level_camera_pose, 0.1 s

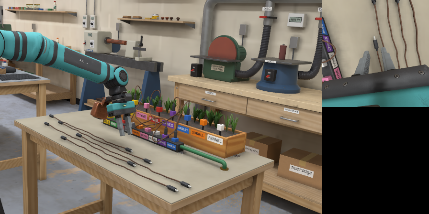R -114 430 1416, 25 93 -25, -72 0 -70, 29. Camera 505, 1 22 98, 100 -6 0
R471608604525593475428500430029

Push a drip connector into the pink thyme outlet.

R471612604525593475428500430029
